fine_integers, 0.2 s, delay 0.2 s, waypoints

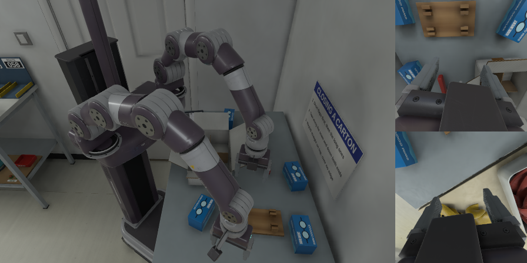R 549 -189 155, -1 0 -100, 99 13 -1, 86. L 500 60 189, 0 0 -100, -97 -26 0, 86. Base. Camera 653 -474 868, -43 61 -66, 83 55 -4
54888,-18854,15465,-20703,-23582,115,8561,50010,5985,18881,24863,-19134,-10,8560,0,0,0

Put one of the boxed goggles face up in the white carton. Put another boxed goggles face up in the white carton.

54894,-18824,15470,-20699,-23578,117,8561,50019,6010,18876,24862,-19134,-20,8560,3614,-297,1032
